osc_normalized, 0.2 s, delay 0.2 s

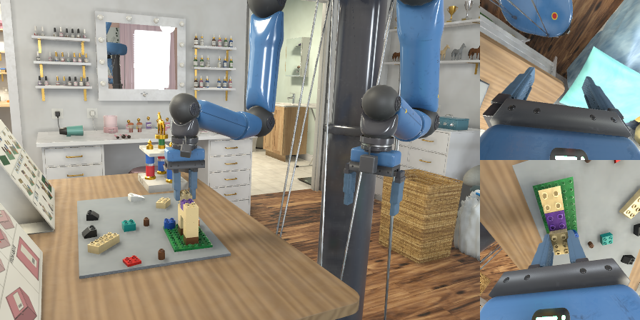R 413 -210 121, 0 0 -100, 87 -49 0, 30. L 250 219 155, 0 0 -100, 0 100 0, 94. Base. Camera 1091 535 424, -75 -62 -20, -64 77 3

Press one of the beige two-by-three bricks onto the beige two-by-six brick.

[0.001, 0.000, -0.020, 0.000, 0.000, 0.000, 1.00, 0.000, 0.000, 0.000, 0.000, 0.000, 0.000, -1.00, 0.000, 0.000, 0.000]
